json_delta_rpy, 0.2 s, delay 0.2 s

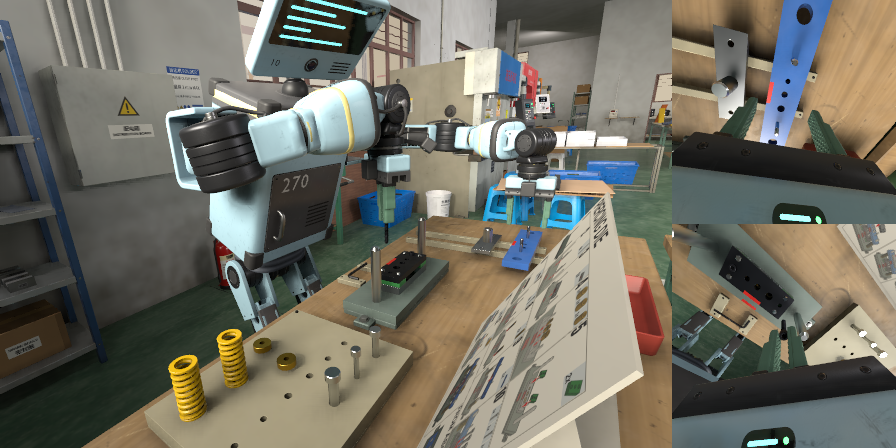R 424 -101 197, 1 -1 -100, 85 -53 1, 11. L 586 333 98, 0 0 -100, 100 9 0, 72. Base. Camera 784 -653 377, -64 71 -28, 75 66 -6

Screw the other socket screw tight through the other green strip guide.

{"right": {"position": {"x": -0.5, "y": 0.9, "z": -17.9}, "rotation": {"roll": -0.2, "pitch": -0.2, "yaw": 0.4}, "grip": 0.00}}
